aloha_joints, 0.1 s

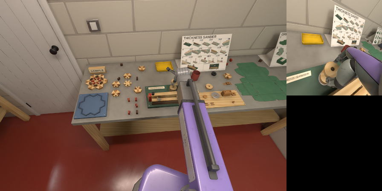R joints -17 86 101 -14 -50 48, 730 196 126, 7 25 -97, 94 -34 -2, 25, tips 14 14 122, 15 75 123, 7 32 70, -8 29 64, -17 31 57. Torso joints 696. Base. Camera 27 197 828, 57 20 -80, 33 -94 0
[-0.296, 1.506, 0.101, -0.249, -0.873, 0.835, 0.27, 0.014, 0.014, 0.122, 0.015, 0.075, 0.123, 0.007, 0.032, 0.070, -0.008, 0.029, 0.064, -0.017, 0.031, 0.057, 0.696, 0.000, 0.000, 0.000]

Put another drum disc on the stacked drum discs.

[-0.297, 1.498, 0.102, -0.251, -0.865, 0.839, 0.11, 0.015, 0.033, 0.118, 0.018, 0.053, 0.119, 0.007, 0.033, 0.069, -0.009, 0.029, 0.063, -0.016, 0.031, 0.058, 0.696, 0.000, 0.000, 0.000]
